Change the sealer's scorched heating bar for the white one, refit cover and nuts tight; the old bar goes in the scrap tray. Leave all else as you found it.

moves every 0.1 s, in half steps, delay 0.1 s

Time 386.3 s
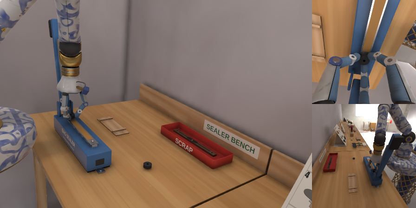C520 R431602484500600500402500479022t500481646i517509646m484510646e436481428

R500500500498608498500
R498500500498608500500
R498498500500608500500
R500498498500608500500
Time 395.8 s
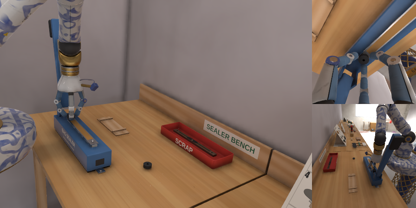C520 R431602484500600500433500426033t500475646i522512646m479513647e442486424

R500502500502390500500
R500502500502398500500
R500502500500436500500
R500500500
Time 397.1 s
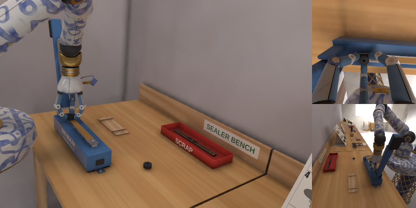C520 R431602484500600500515500401026t500479646i519511646m482511646e450494419

R500500500500514500500t500499500
R500500500500550500500t500503499i496497498m506496498
R500500500500588500500t500510495i488493493m515491493
R500500500500604500500t500515493i482491490m520488489e473470515
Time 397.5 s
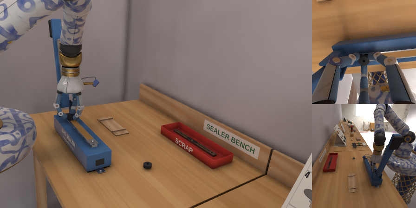C520 R431602484500600500496500400024t500480647i517509647m481511647e448492420

R500498500500608500500t500516492i480491488m520488488
R500498500500610500500t500517492i478490487m521487487
R500498500498610500500t500518491i477489486m522486486
R500498498498608500500
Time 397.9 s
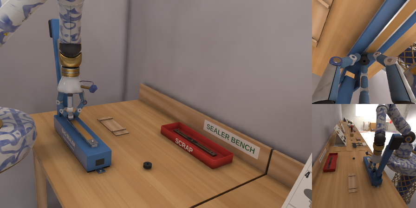C520 R431602484500600500419500442020t500482646i517508646m484510646e441485424

R500498498500608498500i475491486
R500498498500608498500e467476521
R500498500498608500500
R500498500498610500500
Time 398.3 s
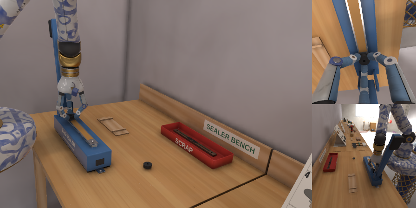C520 R431602484500600500400500509020t500482646i517508646m484510646e433479429

R500498500500610500500
R500498500500608500500
R500498500500608500500
R500498502500608498500t500517491i475491485m520484486
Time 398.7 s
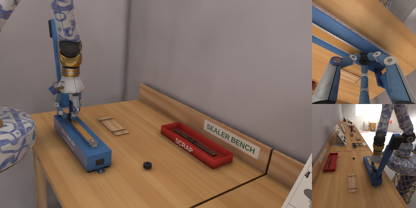C520 R431603484500600500447500585020t500482646i517508646m485511646e426476434

R500498502498608498500
R500498502500608500500i474493485m518483487
R500498502500610500500i473497486m516480487
R500496502500610500500i472500486m514478487
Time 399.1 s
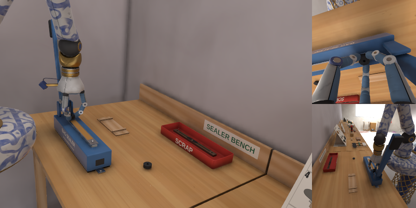C520 R431603484500600500516500599020t500482646i518502645m488514645e420473439

R502498502500602498500e480496509
R502498502500564498500i472503487m513476487
R500500500500496500500i472505488m512474487
Rt501517491i472507488m512472486
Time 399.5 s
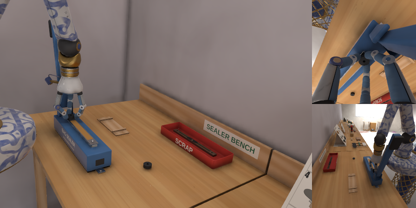C520 R431603484500600500574500567019t500482646i517500644m489515645e416473441

hold
Rt501517491i472507487m512472485
hold
Rt501516492i475504488m514475486
Rt500507497i489501496m508489495
Rt500499500i501500500m501500500
Rt500499500i501501500m499500500
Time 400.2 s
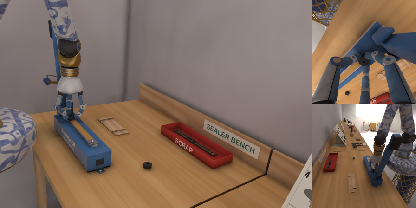C520 R431603484500600500567500574020t500482646i517501645m487515645e416473441

Rt500498500i501502500m498500500
Rt500498500i500503500m497500500
Rt500497500i502504500m496501500
Rt500494500i505508501m493500501
Ri506509501m493499501
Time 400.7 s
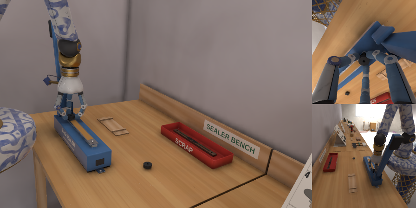C520 R431603484500600500567500574027t500478646i520504645m484516646e416473441

Ri503508501
Rm497499501
R502482500i500505501m498499500
R504460500t500499501i500505501
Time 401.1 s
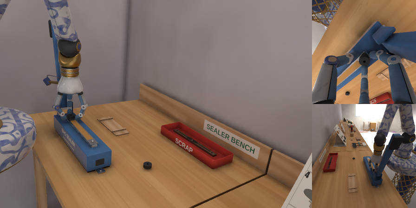C520 R431603484500600500567500574036t500474646i523510646m478515647e416473441

R522458487500492500500
R547470472500482500500i500501500
R574488457500472502500i500499500
R594502444500464502500
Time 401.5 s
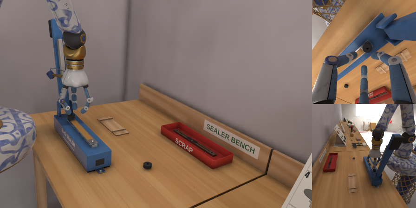C520 R438595480500600500560500580038t500473647i523515647m477514646e414470434

R604508438500460500500
R604508438500458498500
R604508438500458498500
R606508438498458500500
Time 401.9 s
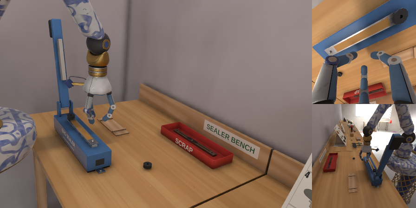C520 R458596468500600501537500593038t500473647i523514647m477514646e424473426

R606508438498458500500
R606508438500458498500
R606508438500460498500
R606510438500460498500
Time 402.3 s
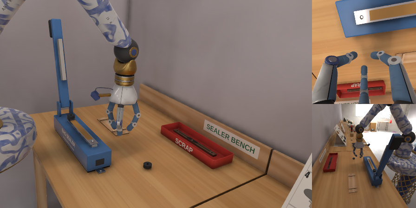C520 R483598453499600500502500600038t500473647i523514647m477514646e435480416

R594514444500460498500
R576520455500462498500
R551534472500466498500
R526548487500470498500
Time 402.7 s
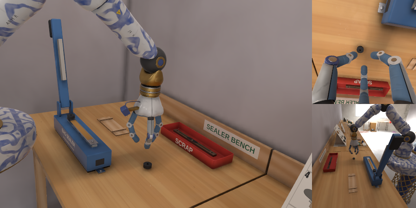C520 R502602441499600500474500597038t500473647i523514647m477514646e446490408

R508546498500476498500
R500534502500484498500
R498520502500490498500
hold
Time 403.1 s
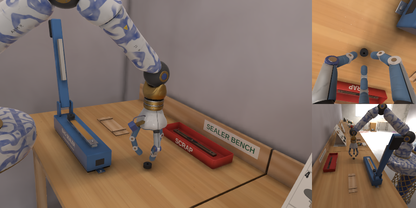C520 R504611440499600500459500591038t500473647i523514647m477514646e451496406

hold
R500518502
R500536502
R500540500
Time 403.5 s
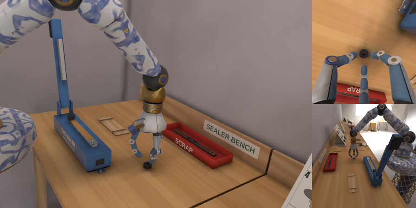C520 R504614441500600500458500591038t500473647i523514647m477514646e452498406

R500536500
R500526500
R500514500
hold
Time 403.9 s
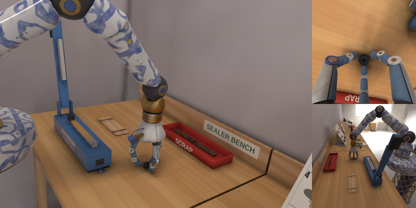C520 R504620441500600500458500591038t500473647i523514647m477514646e455502408

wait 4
R500502500t500500499
hold
hold
hold
Rt500502500i498499500m502499500
Rt500504500i496498500m504498500
hold
Rt500504500i496498500m504498500
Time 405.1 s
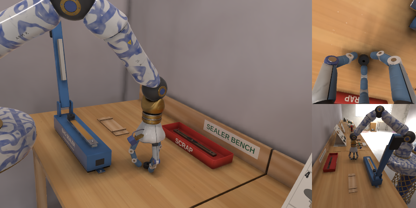C520 R504621441500600500458500591035t500475646i522513647m478513646e455502408

Rt500503500i496497500m504498500
Rt500503500i496497500m503498500
Rt500503500i496497500m504498500
Rt500504500i496498500m504497500
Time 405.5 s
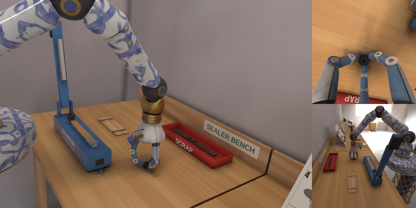C520 R504621441500600500458500591027t500478646i519511647m482511646e455502408

Rt500501500i498499499m502499499
Rt500503498i494497497m505496497
Rt500506497i490494495m509494495
Rt500508497i489494495m510494495
Ri490494495
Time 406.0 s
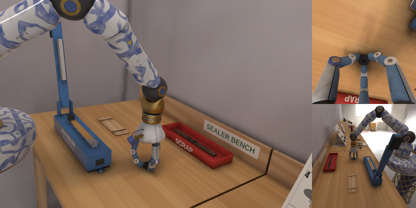C520 R504621441500600500458500591022t500480646i516509646m483510646e455502408

Rt500507497
hold
hold
R500494500
R500482500500498500500
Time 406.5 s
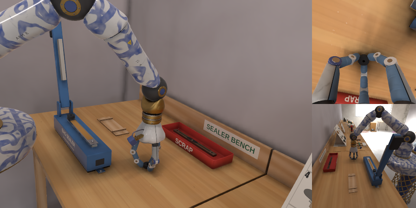C520 R504621440500600500458500591022t500480646i516509646m484509646e455502408

R500462500500496500500e487482486
R500444500500492500500
R500422498500488500500
R494406500500484500500
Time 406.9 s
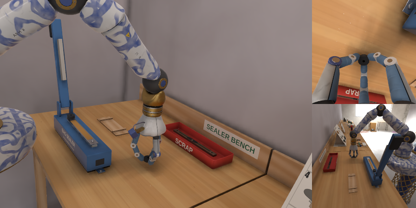C520 R504613440500600500455500589022t500480646i516509646m484509646e452498406

R474414501500470500500
R448436504500454502500
R418464505500434502500
R394486506500418502500
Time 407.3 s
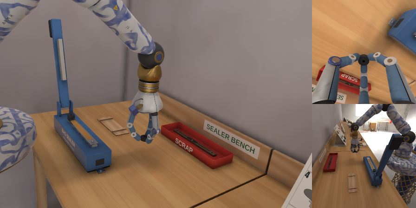C520 R498596441501600500436501577022t500480646i516509646m484509646e443487403

R384496507500412502500
R384500507500414502500
R394502504502422502500t500507497i492493496e455474480
R408504504502432502500e465482481
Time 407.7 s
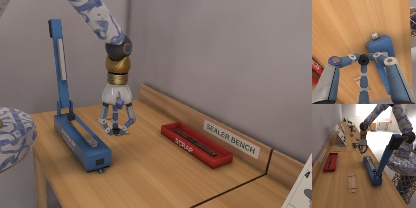C520 R475594442501600499403501525022t500480646i516509646m484509646e431478399

R438514502500452502500
R466524503500470502500
R488526502500484502500
R496520500500494502500
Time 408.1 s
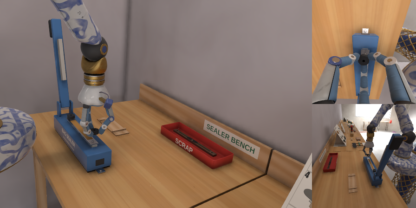C520 R461596443501600500401501489022t500480646i517509646m484509646e427476397

R498510500i490494495
hold
hold
hold
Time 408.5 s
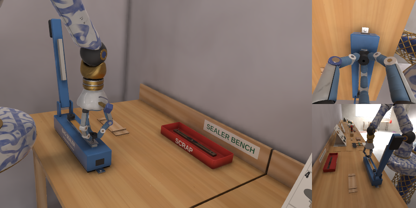C520 R460600443500600500401500484022t500480646i516509646m484509646e429477397

R502504500
R502508500
R502508500
hold
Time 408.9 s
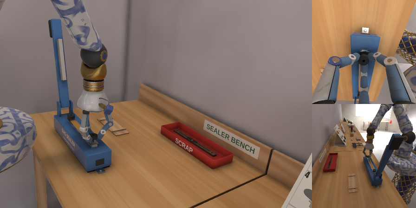C520 R460601443500600500401500484022t500480646i516509646m484509646e430478397

R500500502
R498500502
R498502500
R498502498
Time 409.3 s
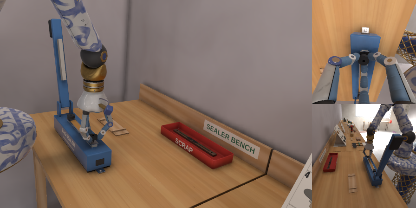C520 R460601443500600500401500484022t500480646i516509646m484509646e430478398

R500500498
R502500498
hold
R502500500
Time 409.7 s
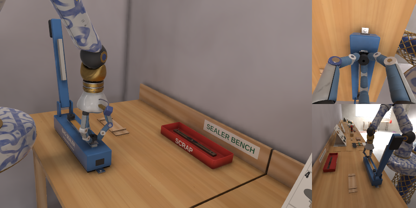C520 R460601443500600500401500484022t500480646i516509646m484510646e430478398

R502500500
R500500500
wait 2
R500502500
R500504500500502500500
R500502500500518500500
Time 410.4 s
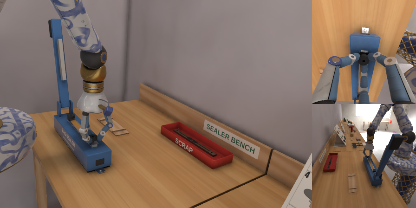C520 R460602443500600500401500484022t500480646i516509646m484510646e430478398

R500500500500540500500
R500500500500570500500
R500500500500594500500
R500500500500604500500
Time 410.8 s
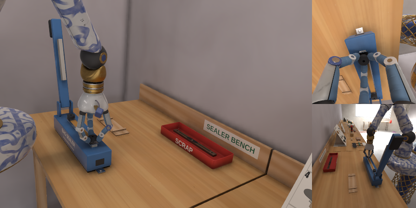C520 R460602443500600500403500523022t500480646i516508646m484510646e429476401

R500500500500606500500t500508497i490495495m508494496
R500500498498606500500
R500500498498606500500
R498500498500604500500
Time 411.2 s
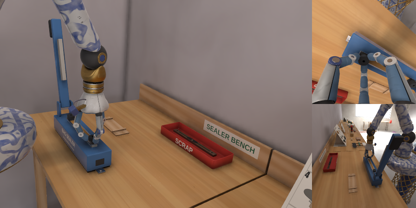C520 R460602443500600500449500586022t500480646i516509646m484510646e426473409

R498500498500604500500
R498502500498604500500
R498502500498606500500
R498500498500606500500
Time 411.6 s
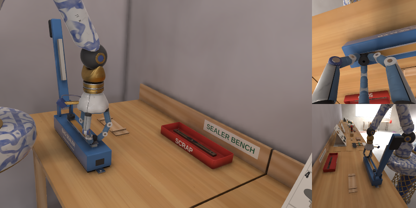C520 R460602443500600500525500597022t500481646i515509646m483510646e424472416

R498500498500606500500
R498502500500604500500e497500516
R498502500500604500500
R498500498500604500500
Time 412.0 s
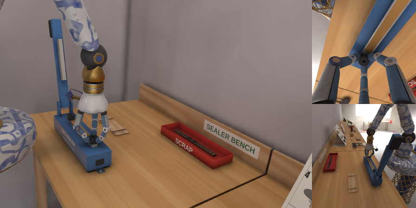C520 R460602443500600500582500557022t500481646i516510646m483510646e422471420

R498500500498606502500
R498502500498606502500
R498502500500604500500
R498500500500606498500
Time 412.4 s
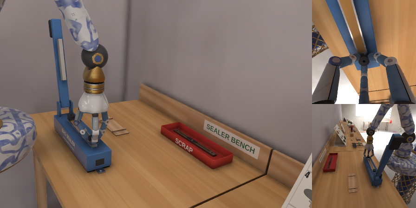C520 R460602443500600500596500472022t500481646i516510646m483510646e420471425

R498502500498606500500
R498502500498604500500
R498500500500606500500
R498502500500606500500
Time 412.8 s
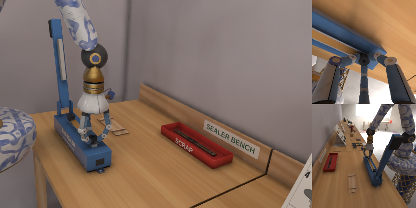C520 R460602443500600500547500412022t500481646i516510646m484510646e418471430

R500502500498604500500
R500500500498604500500
R500502500498606500500e495502518
R500502498498604500500
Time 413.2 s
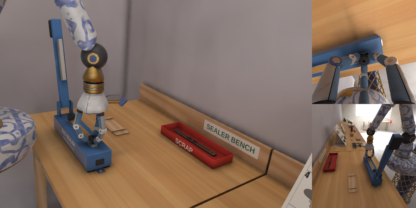C520 R460602443500600500479500402022t500481646i516509646m484510646e417471435

R500500498500598498500
R500502500500562498500
hold
hold
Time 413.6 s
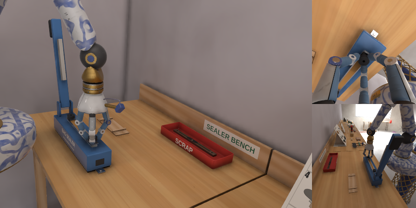C520 R460602443501600501423501437022t500481646i516509646m484510646e415471438

hold
Rt500504498i495497498m505497498
R500500500498488502500t500501500i499500500m501500500
R500500500500450502500t500499500i501500500m499500500
R500500500500410500500t500498500i502501500m499501500
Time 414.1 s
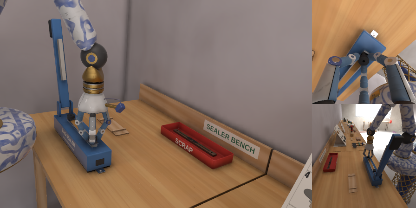C520 R460602443500600500424500435023t500480646i516509646m483510646e415472439

R500498498500392500500t500498500m498501500
R500498500500390500500t500498500i502500500m498502500
R500498500502392502500t500498500i502500500
R500500500502392502500t500499500i502501500m498501500
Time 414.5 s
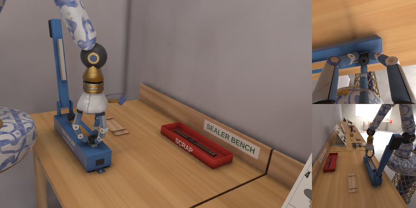C520 R460602443500600500498500400028t500477646i519511646m481511646e417471434

R500500500502392500500t500499500i502501500m498501500
R500500500500392500500
R500498500500392500500i501501500
R500500500502392502500t500499500i501501500
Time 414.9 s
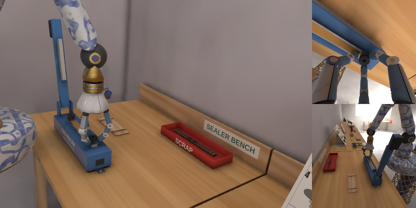C520 R460602443500600499572499431031t500476646i521512646m479512646e418471430

R500500500502392502500
R500500500500392500500
R500500500500392500500
R500498500502392500500e511502470
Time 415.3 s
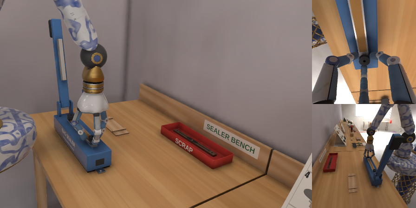C520 R460602443500600499600500506033t500475646i521512646m479512646e420471425

R500498500502392502500
R500500500500392502500
R500500502500392500500
R500500500502392500500
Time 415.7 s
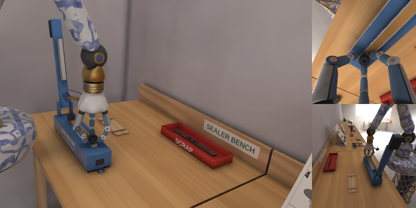C520 R460602443500600500564500577033t500475646i521512646m479512646e422471419

R500500498502392500500
R500500500500392500500
R500500502500392500500
R500498500500392500500
